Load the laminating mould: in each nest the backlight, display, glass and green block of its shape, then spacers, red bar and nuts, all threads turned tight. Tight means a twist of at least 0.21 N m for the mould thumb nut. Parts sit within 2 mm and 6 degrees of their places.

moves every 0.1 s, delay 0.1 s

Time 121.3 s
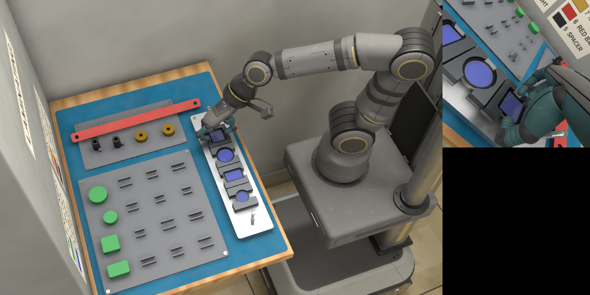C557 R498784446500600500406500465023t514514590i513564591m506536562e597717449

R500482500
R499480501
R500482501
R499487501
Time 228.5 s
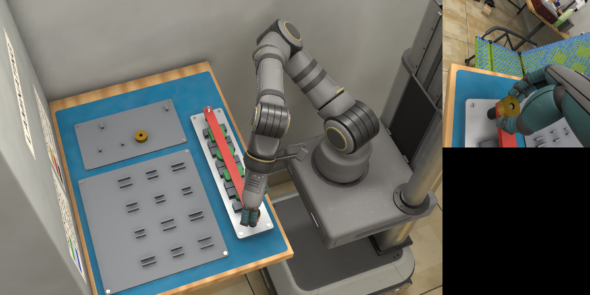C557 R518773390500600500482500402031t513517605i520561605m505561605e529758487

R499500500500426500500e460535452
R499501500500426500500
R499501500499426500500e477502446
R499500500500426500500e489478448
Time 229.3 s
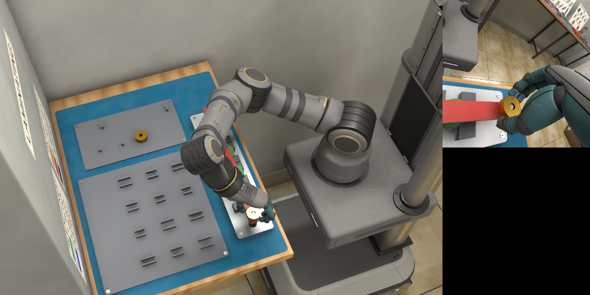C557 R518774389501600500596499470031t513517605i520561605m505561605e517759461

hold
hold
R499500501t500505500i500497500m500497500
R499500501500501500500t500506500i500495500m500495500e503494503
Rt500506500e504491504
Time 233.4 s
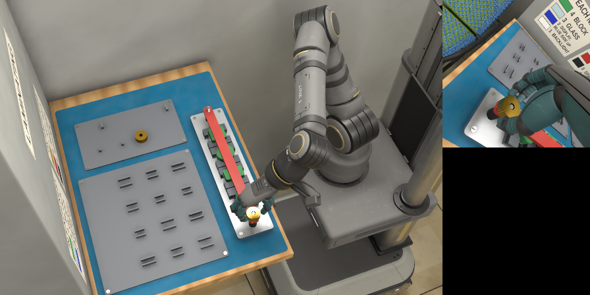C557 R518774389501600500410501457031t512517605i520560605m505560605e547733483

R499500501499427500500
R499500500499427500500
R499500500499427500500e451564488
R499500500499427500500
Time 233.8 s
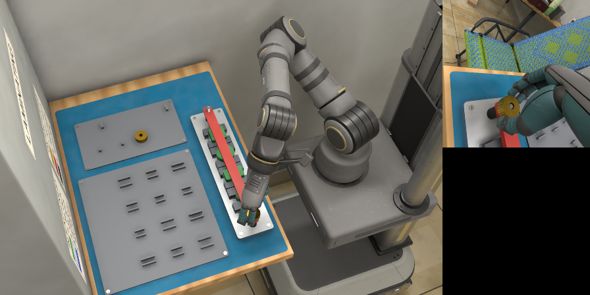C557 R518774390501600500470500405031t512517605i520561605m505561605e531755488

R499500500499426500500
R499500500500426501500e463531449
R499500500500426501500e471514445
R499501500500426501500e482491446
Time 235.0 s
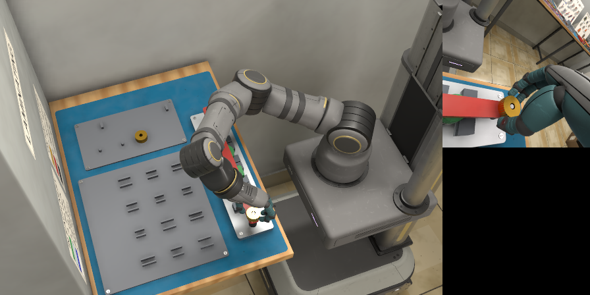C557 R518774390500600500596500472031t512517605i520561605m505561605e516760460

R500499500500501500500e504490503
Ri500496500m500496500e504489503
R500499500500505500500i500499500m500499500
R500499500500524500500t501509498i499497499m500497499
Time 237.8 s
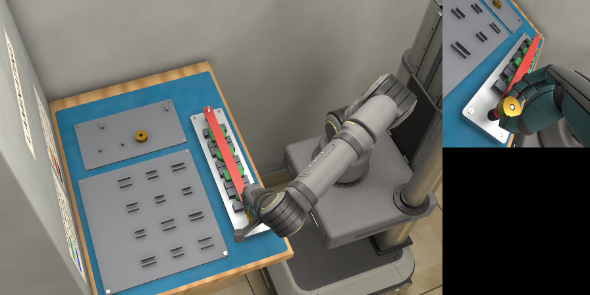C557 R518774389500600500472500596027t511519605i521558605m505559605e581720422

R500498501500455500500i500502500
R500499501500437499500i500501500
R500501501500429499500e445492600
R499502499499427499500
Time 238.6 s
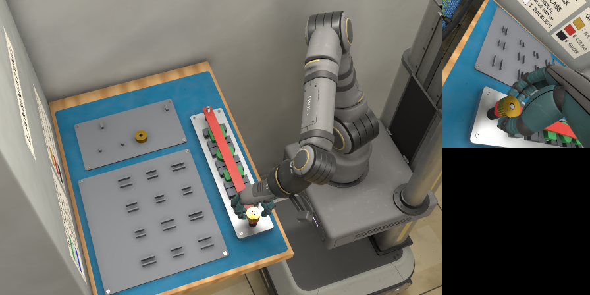C557 R518774389501600500401501487030t512517605i520560605m505560605e553724473

R499499501499427500500
R499499501499427500500
R499500500499427500500
R498500500499427500500
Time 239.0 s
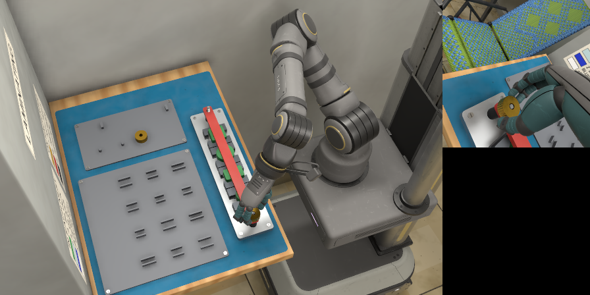C557 R518774390501600500443501418031t512517605i520560605m505561605e539745488

R498500500499427500500
R499500500499426500500e454555473
R499500500499426501500
R499501500499426500500
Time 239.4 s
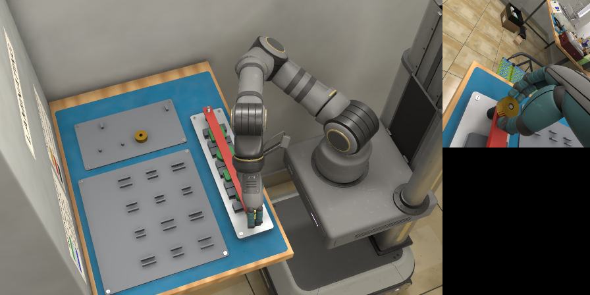C557 R518774390501600500521500402031t512517605i520560605m505561605e524763482

R499501500500426500500e473509446
R500501500500426500500e484486448
R500499500500430500500e494470452
R500498500499450500500
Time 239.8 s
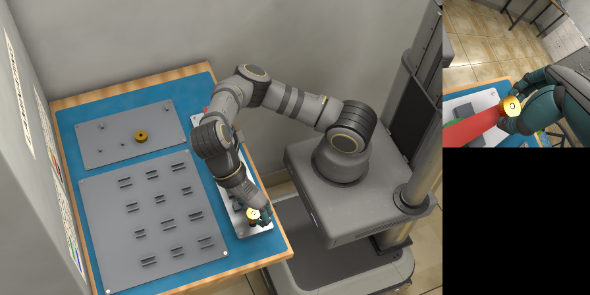C557 R518774390500600501587500450031t512517605i520561605m505561605e517763465

R499498500499472500500e501482480
R499499500
hold
hold
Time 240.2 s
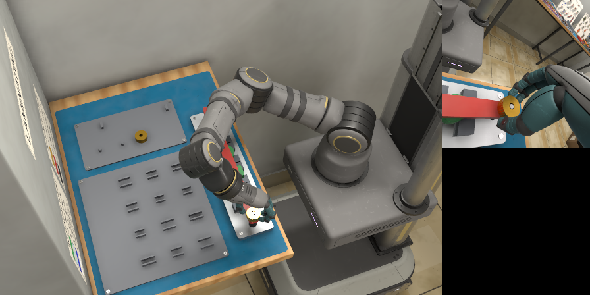C557 R518774389501600500596499473031t512517605i520561605m505561605e517758460

hold
R500500501500501500500t501506500i500496500m500495500
Re503494503
Rm500495500
R500499500500505500500t500503499i500499500m500499499e505490507
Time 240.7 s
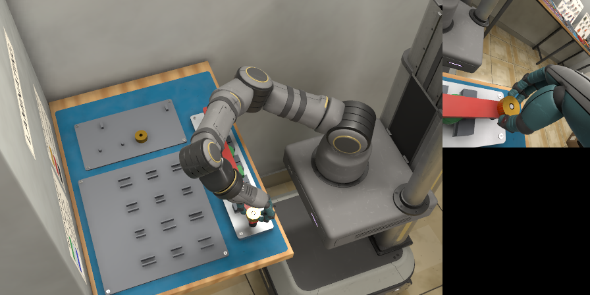C557 R518774389501600500596499472025t513521605i520559605m505558606e518757461

R500500500500524500500t501509497i500497499m500496498
R500500500500546500500t501515495i499494498m500494497
R500500501500563500500t502516496m500493498
R500499501500571500500i499493499e542476559
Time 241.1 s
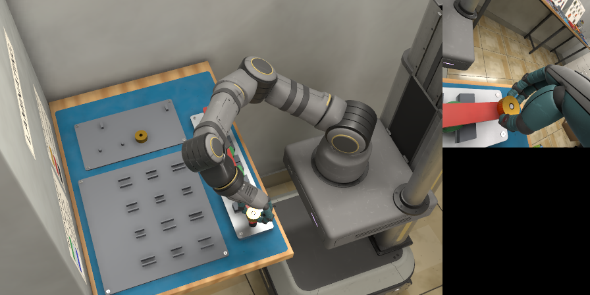C557 R518774389500600500583500445023t512522604i520558605m505558605e523752472

R500499500500573500500t502515496
R500500500499573500500
R500500500499573500500i499493498
R500500500499573500500e576449510
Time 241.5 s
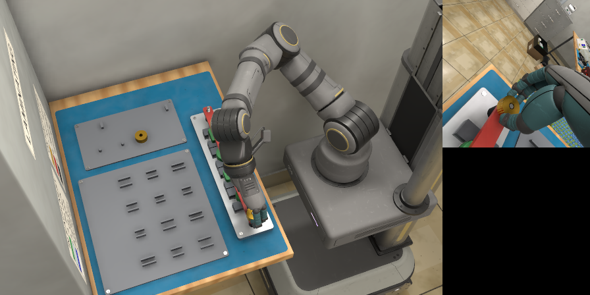C557 R518774390500600501516501401023t512522604i520558605m505558605e542740487

R500500500499573500500
R500501499499573500500e573452474
R500502499500573499500e553461465
R499502499500573499500e527471460
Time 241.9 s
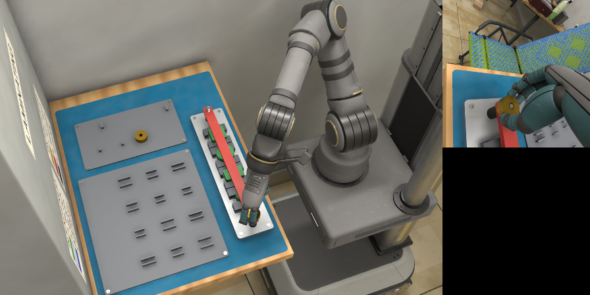C557 R518774390500600501438500421023t512523604i520558605m505558605e565724482

R499501500500574500500e505478455
R498501500500574501500e494481448
R498500500500575501500e493483439
R498500500500575501500
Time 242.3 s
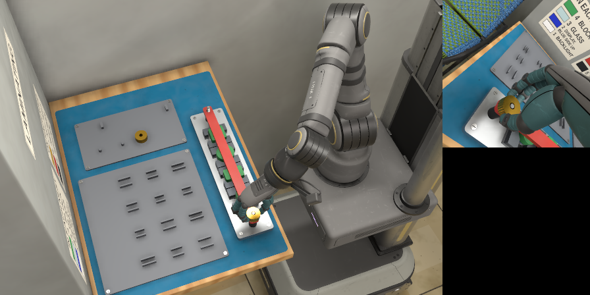C557 R518774389501600500400501492022t512522604i520557605m505557605e566717466

R499500501500575501500t504516496
R499499501501574501500
R499499501501574501500
R499499500500570501500t502512497i499496499m500496499
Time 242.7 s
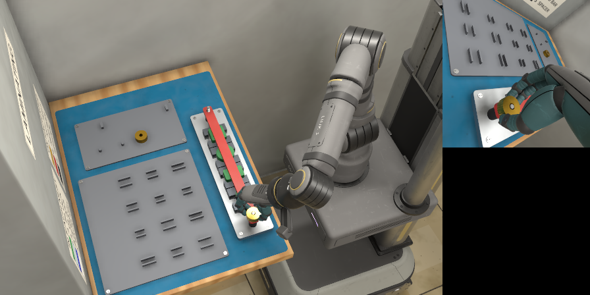C557 R518774389501600500427501569023t513521604i520557605m505556605e576715438

R499500499500550501500t500505499i500499500m500499500
Rt499500500i500501500m500501500
Rt500499500i500502500m500501500
R499499501499499499500t501498500i500502500m500502500
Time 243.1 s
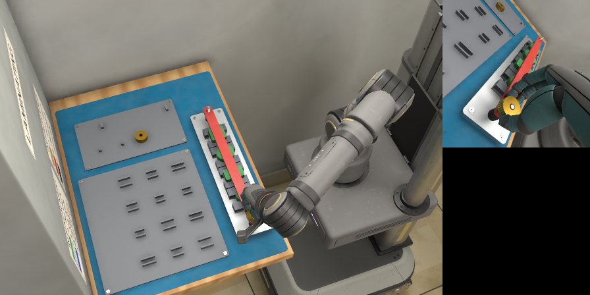C557 R518774389499600501472499596025t511520604i520558605m505558605e580720422

R499498501499478499500i500502500m500502500
R500498501499455499500
R500499501500437499500i500499500
R500501500500429499500e453491596
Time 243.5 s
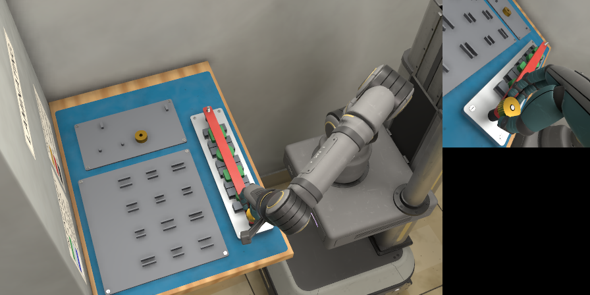C557 R518774389500600500447500585029t512518604i520560605m505560605e577715436

R499502500500427500500
R499500499499426501500e448520592
R500498500498427501500
R500498500499427500500
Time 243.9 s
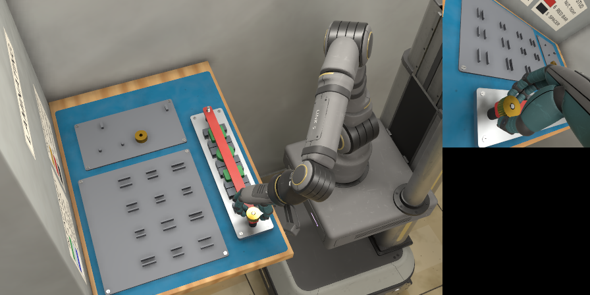C557 R518775389501600501402501518028t512518604i520559605m505560605e560719466

R500498501499427500500
R499499501499427500500t500499500
R499499501499427500500
R499499500499427500500
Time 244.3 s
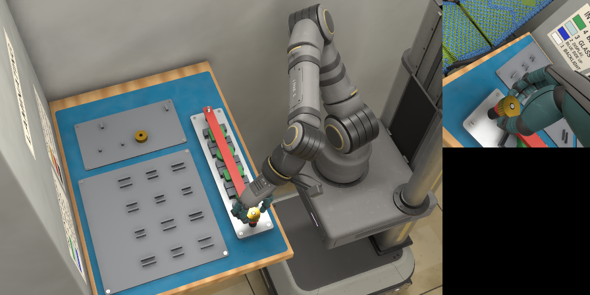C557 R518774389501600500420501440029t512518604i520559605m505560605e544738487

R499500500499427500500
R499500500499427500500
R499500500499427501500e452556475
R499500500499426501500
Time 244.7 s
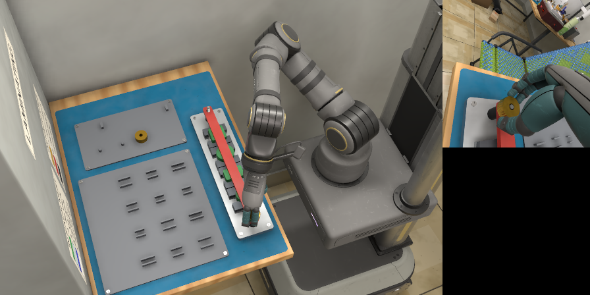C557 R518774389501600500490500401029t512517604i520559605m505560605e528758486

R499501500500426500500
R499501500500426500500
R499501500500426500500e481492446
R499500500499430500500e492475452
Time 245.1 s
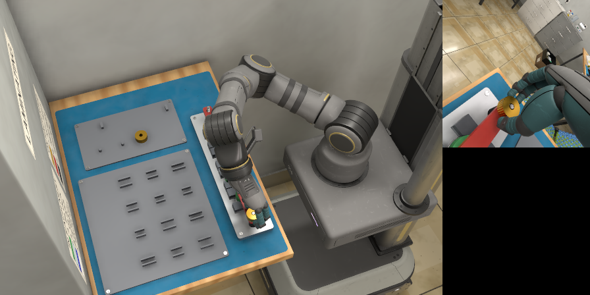C557 R518774389500600500567500426029t512517604i520559605m505560605e517766470

R500498500499450500500
R500498500499472500500
hold
hold
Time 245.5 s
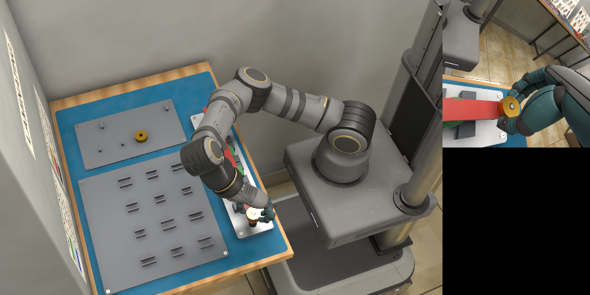C557 R518774389501600500596499471029t512517604i520559605m505560605e517760461

hold
hold
Rt500505500i500497500m500496500e502494501
R499499501500501500500
Rt500505500i499502500m500496500e505489504
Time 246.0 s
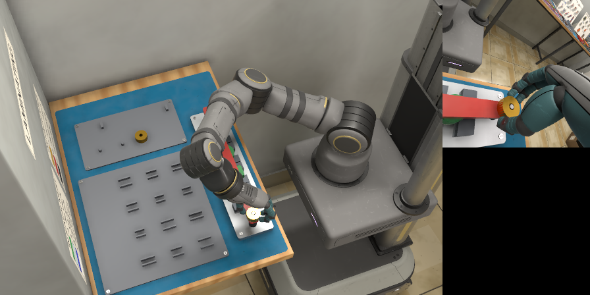C557 R518774389500600500596499472026t512519604i521558605m505558605e517758461

R499499501500505500500t501503500i499500500m500499500
R499500500500524500500t501508498i499496499m500496498
R500500500500546500500t501511497i499494499m500494498
R500500501500563500500t501509497i500495499m500495498
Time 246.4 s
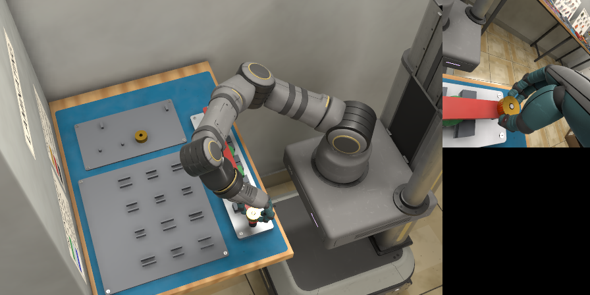C557 R518774389500600500591500459024t512521604i520559605m505558605e520755467

R500500501500571500500t501510497m500494498
R500500501500573500500t502511497i499494499
R500500500499574500500t502513497m499493498e562459542
R500500500499574500500t502514496i499493498m499492497
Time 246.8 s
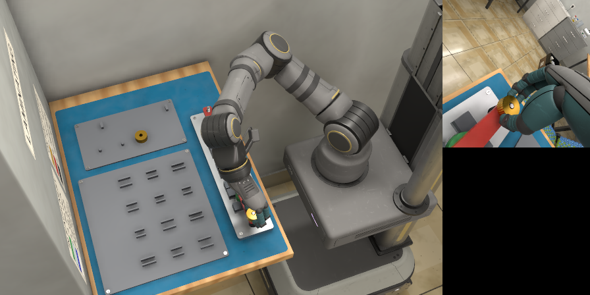C557 R518774390500600501536501407023t512522604i520558605m506558605e536745485

R500500500499574500500e574450510
R500500500499573500500
R500501500499573500500
R500502500500573499500e554460465
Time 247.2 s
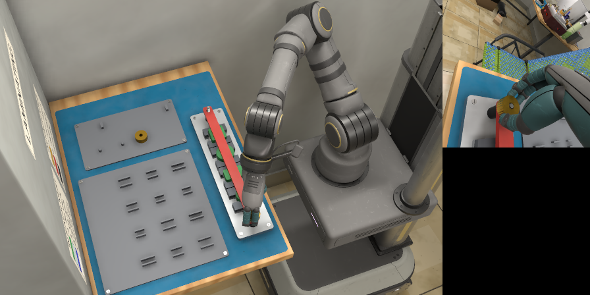C557 R518774390500600500455500411023t512522604i520558605m505557605e560728485

R499502499500573499500e526470459
R499501499500573500500e503478455
R499500500500574501500e494481448
R499500500500574502500e494483439
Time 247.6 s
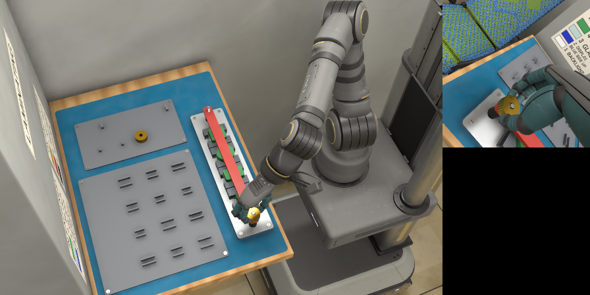C557 R518774389502600501404502472023t512522604i520557604m505557604e566719471

R498500500500574502500e506485429
R498500500501574502500
R499499501501574501500
R499499501500574501500e544509403
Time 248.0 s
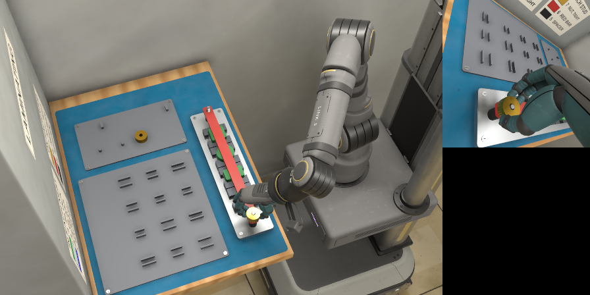C557 R518774389501600500415501552023t511520604i520556604m505556604e572715446

R499499500500570501500t503512497i499497500m500496499
R499500499500550500500t501504499i500499500m500499500
R499500500500528500500t500499500i500501500m500501500
Rm500501500
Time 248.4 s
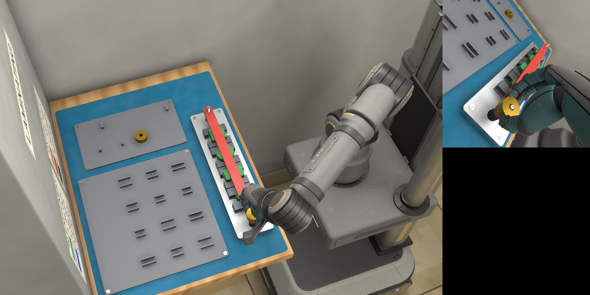C557 R518774389500600501469499595024t511520604i520557605m505557605e580720422

R499499500499498500500t501499500i500501500m500501500
R499499500499477499500i500501500e496488529
R500499501499454499500
R500499501500437499500m500500499
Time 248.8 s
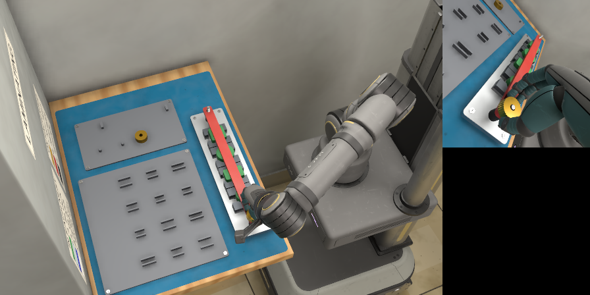C557 R518774389500600500462500592027t511518604i520558604m505558605e579717429

R500500500500429500500e452491597
R499501499500427500500i500499500
R499500499499427500500e445520592
R500499500499427500500
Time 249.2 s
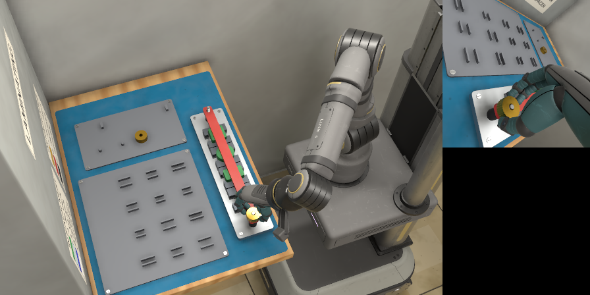C557 R518775389501600501408501538027t512518604i520558604m505558604e563717460

R500498500499427500500
R500499501499427500500
R499499501499427500500
R499499501499427500500
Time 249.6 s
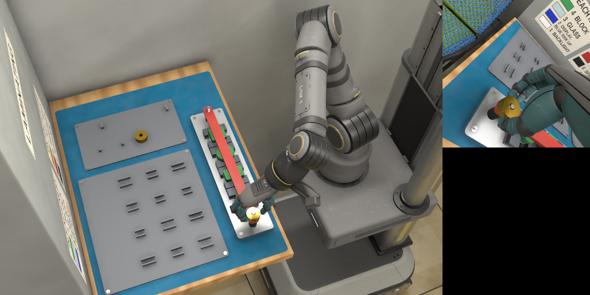C557 R518774389501600501410501457028t512518604i520558605m505558604e547732483

R499499501499427500500i500499499
R499500500499427500500
R499500500499427500500m500500501
R499500500499426500500e453555474
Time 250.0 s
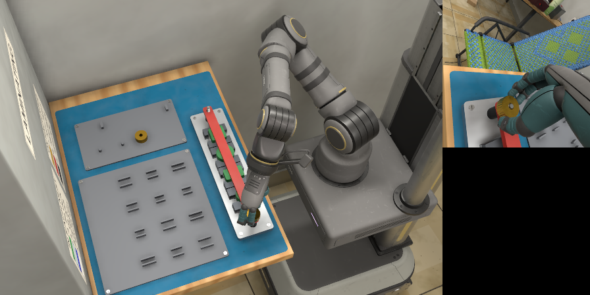C557 R518774389501600500470501405028t512518604i520559604m505559604e532754488

R499500500499426500500i500498500m500499500
R499501500499426500500e461534449
R500501500500426500500e470516445
R500501501500426501500e481492446
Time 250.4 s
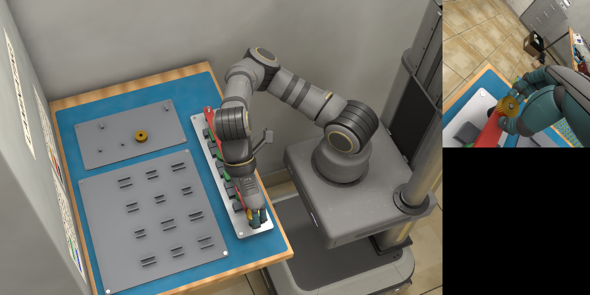C557 R518774389501600500550500413028t512518604i520559604m505558604e519767474

R500500501500430500500i499497500e492473451
R499498501499450500500
R499498500499472500500i499497499
Re501492493
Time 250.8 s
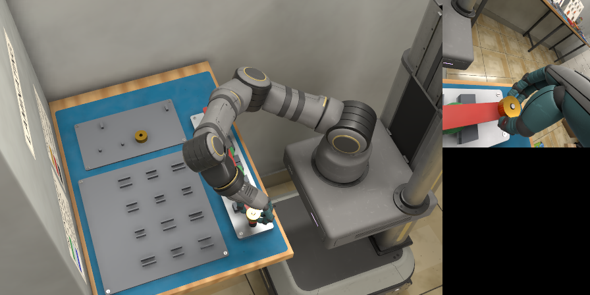C557 R518775389501600500594499467027t512518604i520558605m505559604e516760461

hold
hold
hold
hold
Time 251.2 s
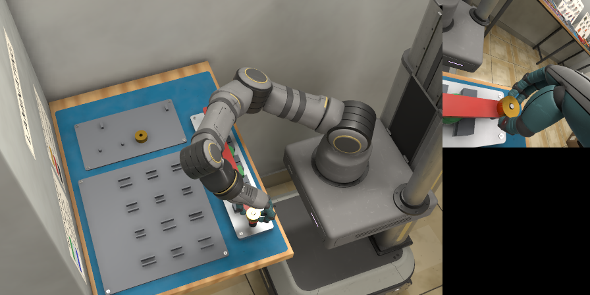C557 R518774389500600500596500472027t512518604i520558604m505559604e517759461

R499499501t501505501i500503501m500502501
R499499502500501500500t501510500e503495503
Re504492504
R500500501500505500500t502511497i500494499m500493498
R501500500500523500500t503522491i499487497m500485495
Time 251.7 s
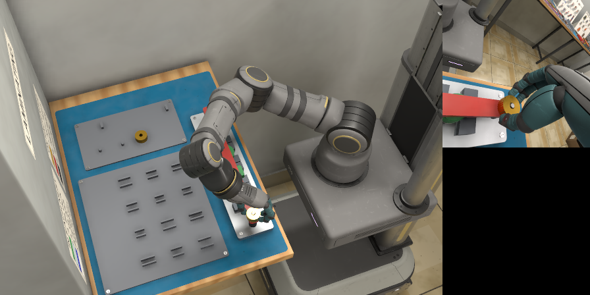C557 R517774390500600500596500471025t512523605i520561605m505561605e518757462

R501500500500545500500t505532484i498482495m500481492
R500499501500562500500
R500499501500568500500t505533484i498483495m499481492
R500500501499562499500
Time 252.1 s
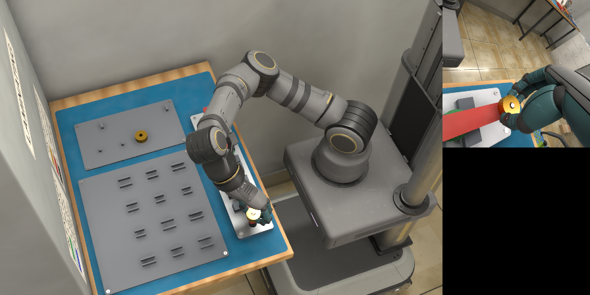C557 R517774390500600500571501430021t512524604i520558605m506558605e525752477

R500500500499553500500
R500500500499546500500
R500500500500542500500
R500500500500541500500
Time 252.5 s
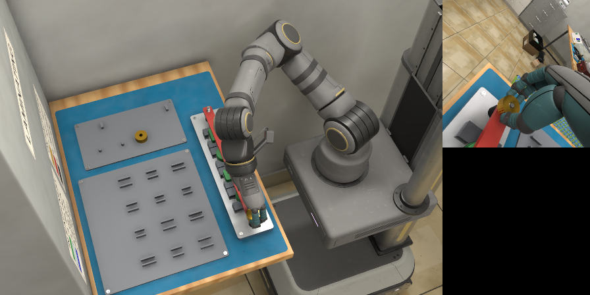C557 R518774390500600500518500402021t512524604i521557605m505558605e539743487

R499500499500541499500e541471505
R499500499500541500500
R499500500500541500500e540472494
R499500500500540500500
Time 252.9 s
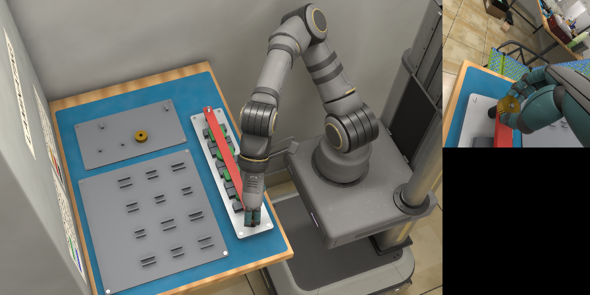C557 R518774390500600500472500404021t512523604i521557605m505557605e553733488

R499500500500540500500
R499501500500541500500
R499501500500541500500e528478477
R498501500500541499500e514484478
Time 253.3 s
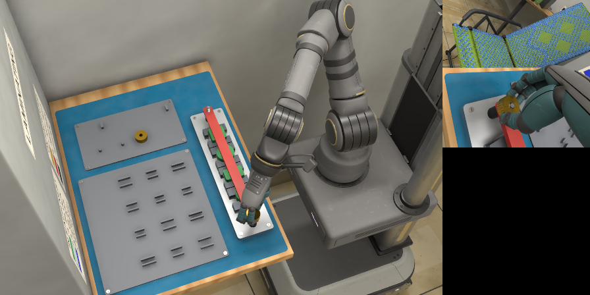C557 R518774390500600500432500426021t512523604i521557605m505557605e566724482

R498501500500541499500e501489479
R498500500500541500500e494490477
R498500500500541500500t507534483e491491474
R498500500500541500500e489491471
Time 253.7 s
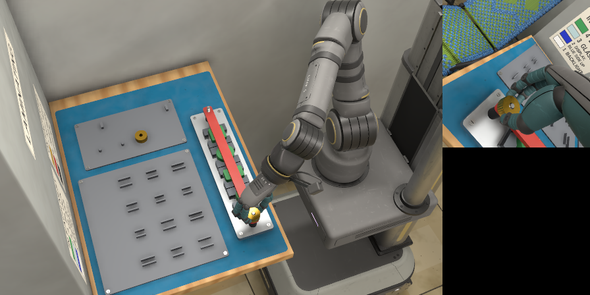C557 R518774389500600500407500464021t511523604i522556605m505557605e565721475

R498500501500542500500e489491467
R498500501501542500500e491491464
R498500501501542500500e498490460
R498500502501542500500t512535483i496485495
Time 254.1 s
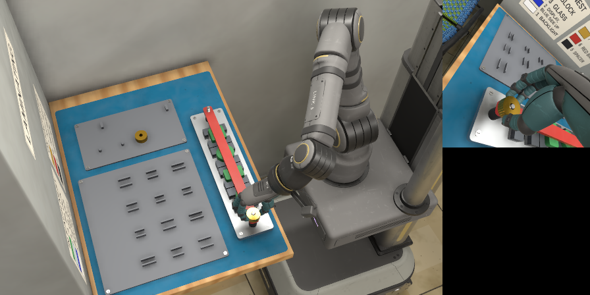C557 R518774389500600499400500509020t508523604i522555605m505557605e563718464

R498499502501542500500
R498499502501542500500
R498499502500540500500
R499499503500533500500t517535483
